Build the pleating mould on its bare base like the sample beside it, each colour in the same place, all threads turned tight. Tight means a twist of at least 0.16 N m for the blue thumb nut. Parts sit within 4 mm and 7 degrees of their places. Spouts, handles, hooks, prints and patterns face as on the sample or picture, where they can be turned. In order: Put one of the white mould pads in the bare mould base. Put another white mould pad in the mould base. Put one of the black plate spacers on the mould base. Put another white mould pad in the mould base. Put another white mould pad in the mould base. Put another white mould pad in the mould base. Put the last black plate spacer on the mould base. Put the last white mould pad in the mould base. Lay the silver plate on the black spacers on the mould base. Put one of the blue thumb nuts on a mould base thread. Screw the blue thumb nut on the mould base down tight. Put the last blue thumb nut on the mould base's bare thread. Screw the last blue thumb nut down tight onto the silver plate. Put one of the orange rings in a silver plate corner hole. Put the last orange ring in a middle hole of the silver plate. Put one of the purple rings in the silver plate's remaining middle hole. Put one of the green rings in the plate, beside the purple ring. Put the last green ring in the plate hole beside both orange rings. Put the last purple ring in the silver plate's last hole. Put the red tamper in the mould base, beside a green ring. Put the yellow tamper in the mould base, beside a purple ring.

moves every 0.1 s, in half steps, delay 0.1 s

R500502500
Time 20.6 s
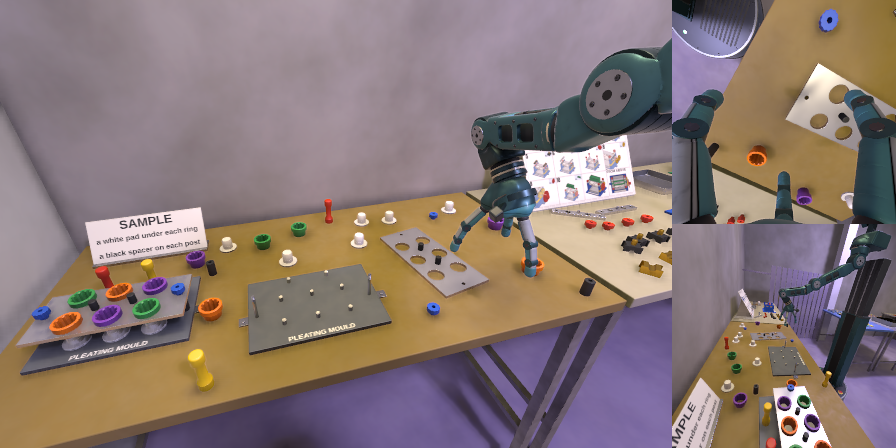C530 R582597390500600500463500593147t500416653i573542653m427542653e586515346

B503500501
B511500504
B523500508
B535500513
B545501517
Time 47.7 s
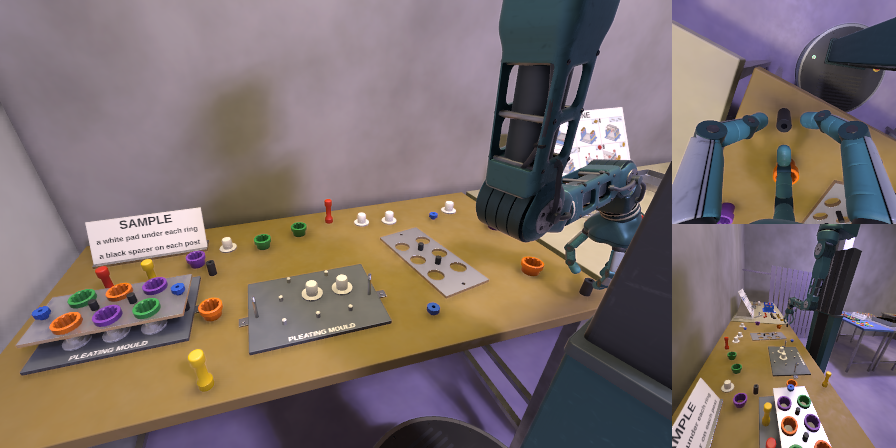C530 R637616387499600500402499480041t500471652i525515652m475514653e563552351

R500524500500500497500t500504500i496498500m505497500
Rt500504500i496498500
Rt500504500i496497500m505497500
Rt500504500i496498500m505497500
Rt500504500i496497500m505497500
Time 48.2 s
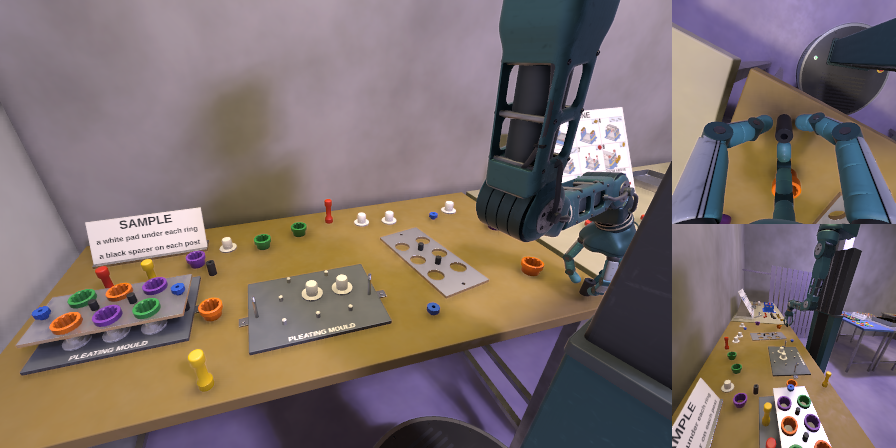C530 R637619387501600500402501480028t500477652i520512652m481511653e563552351

Rt500504501i496497500m505497500
Rt500504501i496497500m505497500
Rt500505500i496497500m505497500
Rt500506500i495497500m505497500
Rt500505498i495497497m506497497
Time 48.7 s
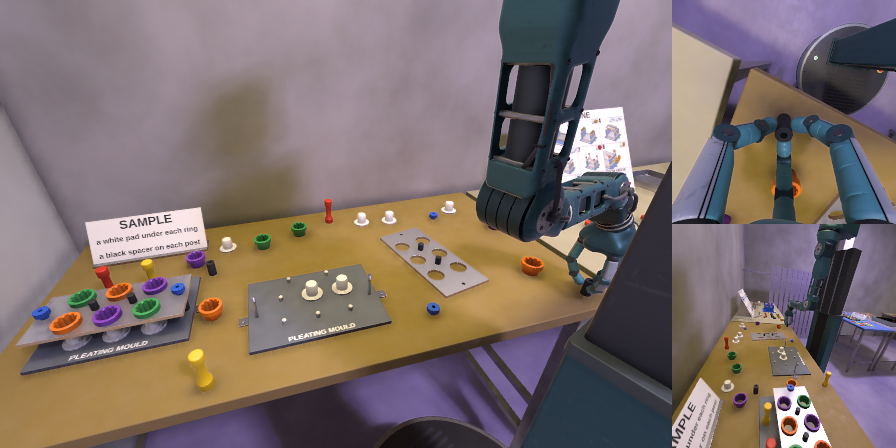C530 R637619387501600500402501480017t500482653i516509653m487508654e563552351

Rt500511494i487492492m514492491
Rt500516490i479488486m521488484
Rt500518490i479488486m522487484
Rt500517491m521488486
R500500500i480489488
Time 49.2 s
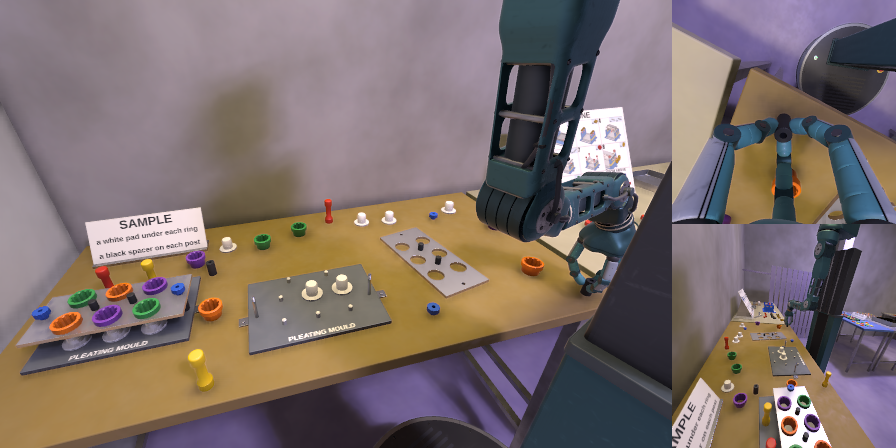C530 R637619387501600500402501480013t500483652i514508652m489506652e563552351

R498494503
R491484508500498500500
R471462521500494500500
R449442537499490502500
R423430555499482502500
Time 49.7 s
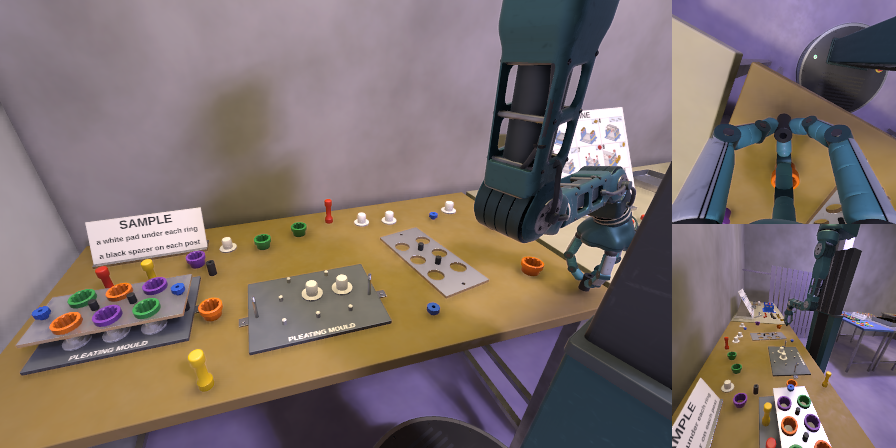C530 R633614390501600500403501477013t500483652i514508652m489506652e560552350

R400434565500478500500
R382452569502474501500
R375476565500472503500
R368494558500470503500
R364502547500470503500
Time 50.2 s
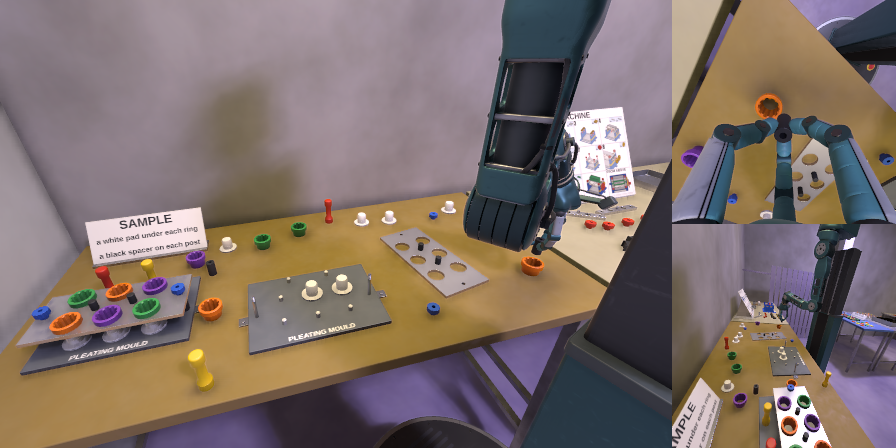C530 R606601406501600500410501457013t500483652i514508652m489506652e554552342

R361504535500468503500
R357504522500468503500
R356504508500468503500
R354504497500468503500
R357504484500468503500
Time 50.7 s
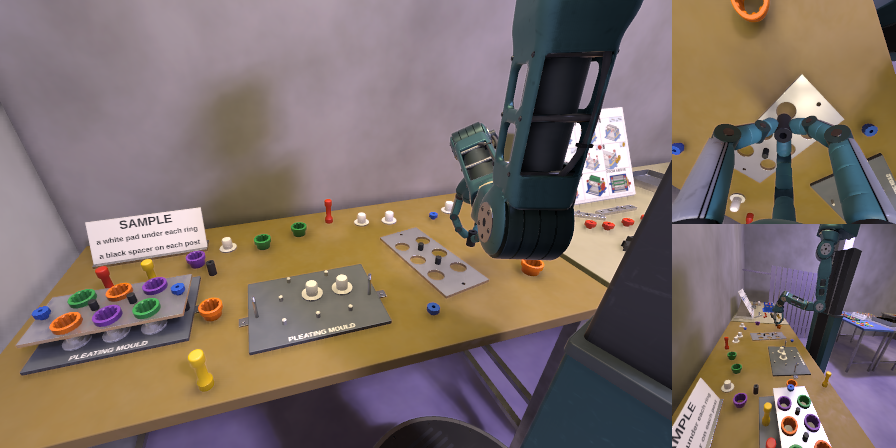C530 R570601412501600500425501434013t500483652i514508652m489506652e558551334

R359504470500468503500
R362504457499468502500
R364504447499470502500
R370504439499472502500
R379506435498474503500
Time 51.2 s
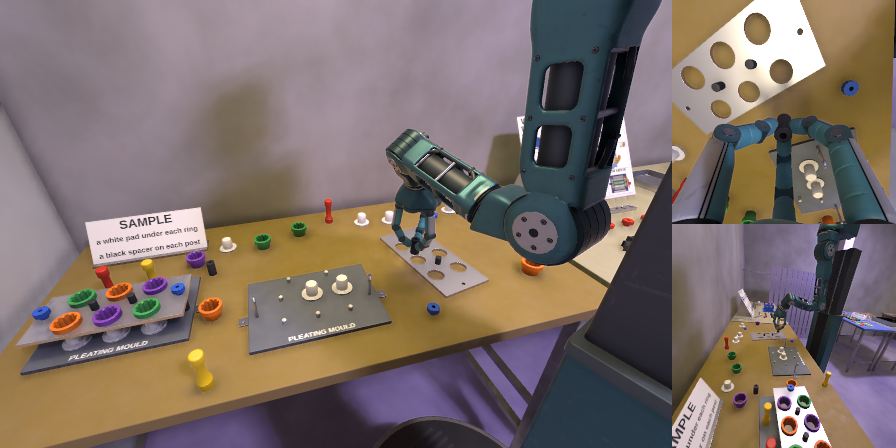C530 R535601402502600501445501416013t500483652i514508652m489506652e567551338

R398506440498478503500
R420504447498482503500
R448502463499488502500
R470502480499494502500t500518491i481488488m519488487
R489504492
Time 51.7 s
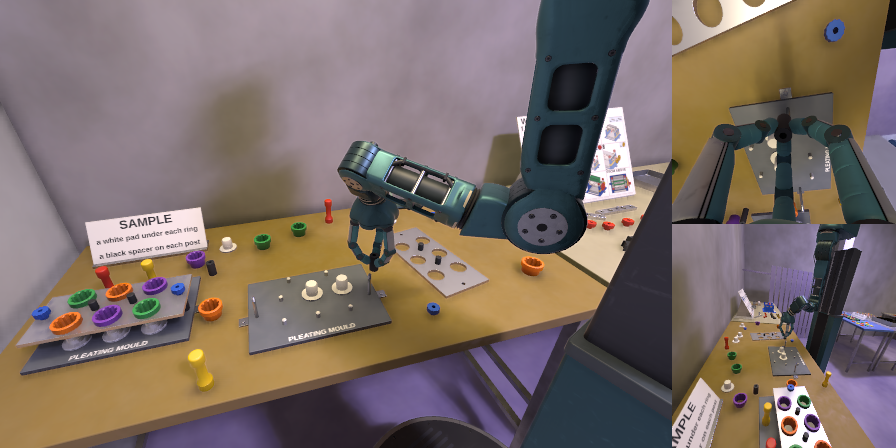C530 R515601390501600501459501409013t500483652i514508652m489506652e566552344

Ri481488488m519487487
Ri481488488m519487487
Ri481488488m519487487
Ri481488488m519487487
Ri481488488m519487487
Ri481488488m519487487
Ri481487488m519487487
Ri482487488m519487487
R498504499i482487488m519487487
R498506499i482487488m519487487
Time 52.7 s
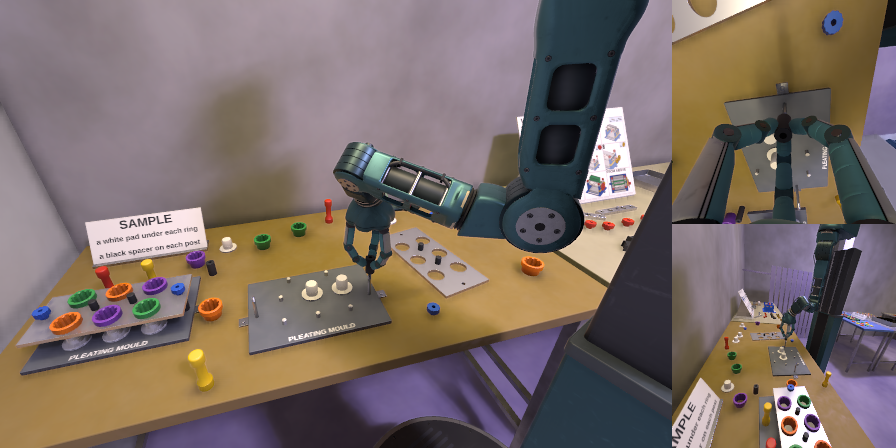C530 R514601389500600500460500409013t500483652i514508652m489506652e566552344

R498508499i482487488m519487487
R500512500i482487488m519487487
R500514500i482487488m519487487
R500514500i482487488m519487487
R500514500i482487488m519487487
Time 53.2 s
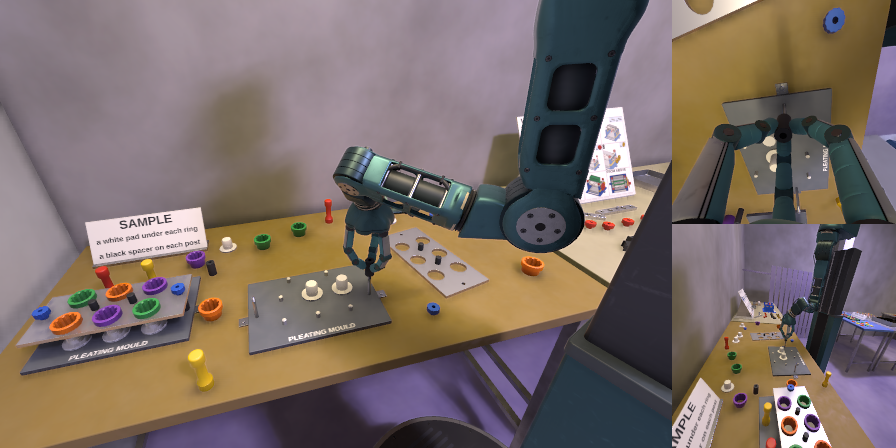C530 R514604389500600500460500408013t500483652i514508652m489506652e566552344

R500514500i482487488m519487487
Ri482487488m519487487
Ri482487488m519487487
Ri482487488m519487487
Ri482487488m519487487
R500504500i482487488m519487487
R500508500i482487488m519487487
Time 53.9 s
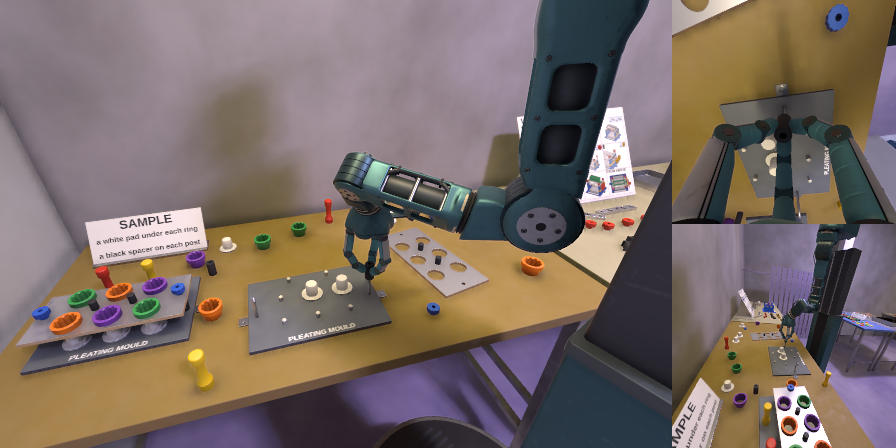C530 R514605389500600500460500409013t500483652i514508652m489506652e566552344

R500516500i482487488m519487487
R500528500i482487488m519487487
R500540500i482487488m519487487
R500546500t500518490i482487488m519487487
R499546502i482487488m519487487
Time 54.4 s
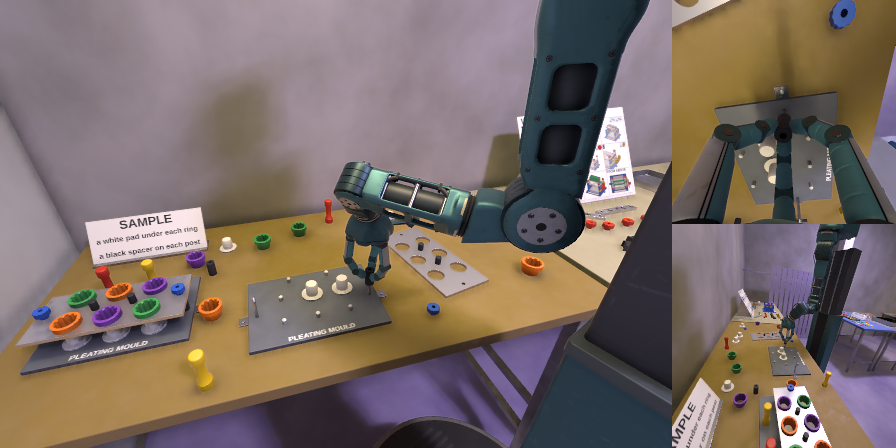C530 R514612389500600500460500409013t500483652i514508652m489506652e566552344

R499534502i482487488m519487487
R499522502i482487488m519487487
Ri482487488m519487487
Ri482487488m519487487
Ri482486488m519487487
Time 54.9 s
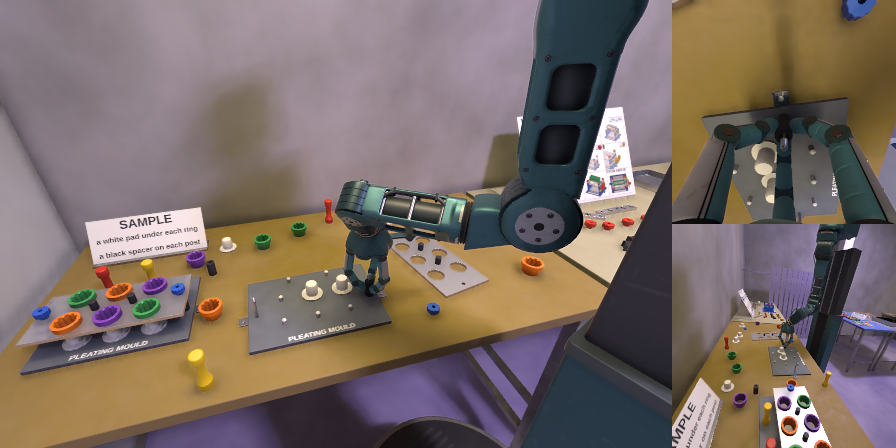C530 R514617389500600500460500409013t500484652i514508652m489506652e565552344

Ri482486488m519487487
Rt500513494i486490492m514490491
Rt500505498i495496497m505496497
R500500500t500499500i501500500m499500500
Rt500499500
Rt500498500i501501500m499501500
Rt500498499i501501499m498501499
Rt500494499i505503499m494504499
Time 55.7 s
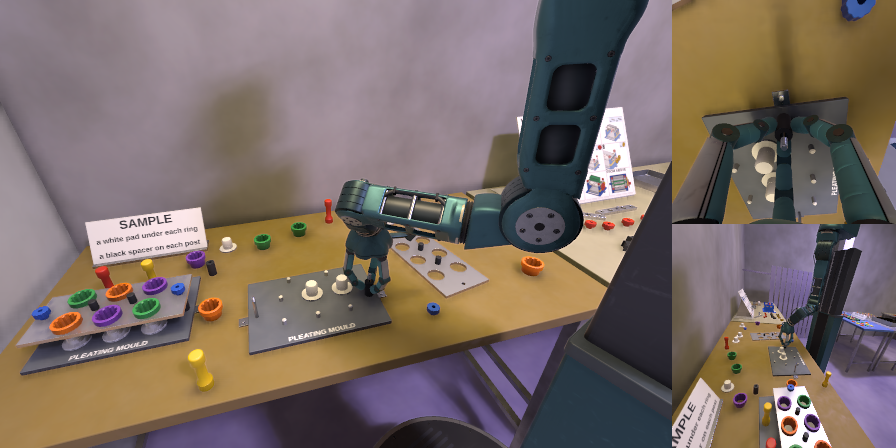C530 R514617389500600500460500409018t500481652i516509652m487508653e566552344

Rt500489500i510506500m487507500
R500500503t500488501i511507501m486508501
R502498504m490506501
R509480512
R517458523
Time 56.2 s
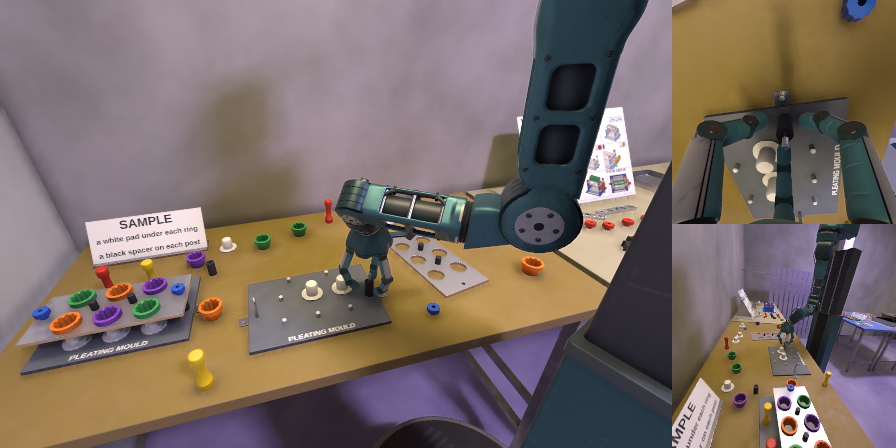C530 R514617389500600500460500408046t500468653i527516652m473516653e566552344

R535428547
R554402571
R571384592500502500500
R580378606
R584390614501504498500
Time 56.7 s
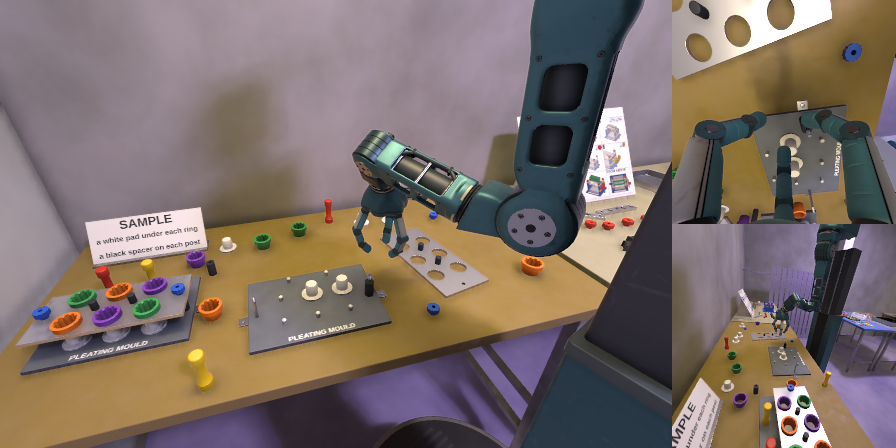C530 R526593405499600499459499409048t500467653i528516652m472516653e561552343

R587408617
R587436619
R587464617501502498500
R587484617
R587496617501504498500
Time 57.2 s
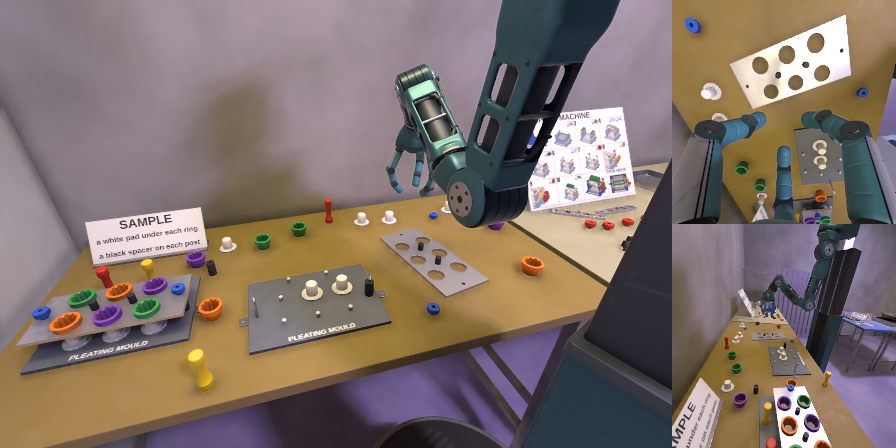C530 R548575435500600499457499410048t500467653i528516652m472516653e554550366

R587502617
R586504618
R584504617503502500500
R584504617503504500500
R583506616
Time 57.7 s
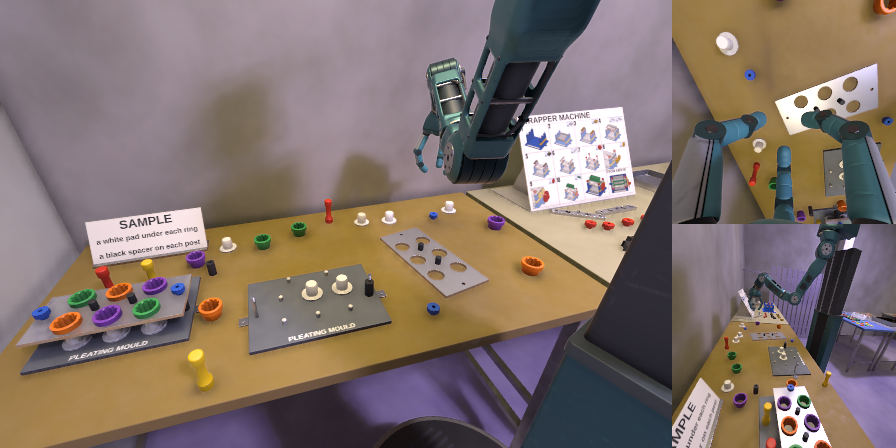C530 R569575461500600499455499411048t500467653i528516652m472516653e559544385

R582506613501502498500
R574506604501504498500
R562504590
R545504567
R526504542
